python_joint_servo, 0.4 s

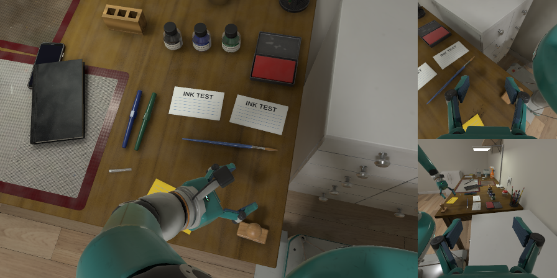R joints 15 30 99 62 76 48, 516 -117 236, 12 97 -19, 99 -12 3, 96. L joints 71 5 135 42 56 24, 262 355 86, 48 -56 -67, -76 -65 0, 72. Torso joints 468. Camera 141 346 716, 31 13 -94, 22 -97 -6
right.servo_j([0.258, 0.523, 1.734, 1.080, 1.319, 0.839])
right.gripper.move(0.096)
left.servo_j([1.243, 0.092, 2.363, 0.731, 0.983, 0.427])
left.gripper.move(0.072)
torso.move(0.468)

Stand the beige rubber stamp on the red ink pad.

right.servo_j([0.257, 0.523, 1.735, 1.081, 1.318, 0.840])
left.servo_j([1.290, 0.072, 2.354, 0.654, 1.058, 0.408])
